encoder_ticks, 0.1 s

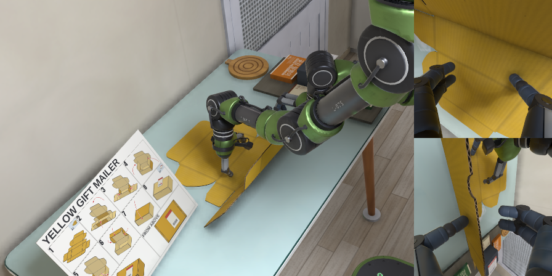R joints -32 -8 120 -3 -108 34, 457 -60 189, 70 -4 -71, 71 -3 70, 43, tips 0 -30 129, 12 31 130, -12 30 130. L joints -19 31 47 -14 -86 -60, 607 16 41, 6 -40 -92, -15 90 -40, 90, tips 0 53 146, 12 -53 147, -12 -53 147. Torso joints 681. Base. Camera -85 919 1114, 50 -57 -65, -82 -56 -14
1688,1959,3411,2017,816,2429,43,0,-30,129,12,31,130,-12,30,130,1833,2404,2581,1885,1065,1368,90,0,53,146,12,-53,147,-12,-53,147,681,0,0,2048

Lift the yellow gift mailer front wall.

1609,1856,3391,2031,916,2516,43,0,-30,129,12,31,130,-12,30,130,1838,2398,2580,1899,1083,1359,100,0,64,144,12,-54,146,-12,-54,146,681,0,0,2048
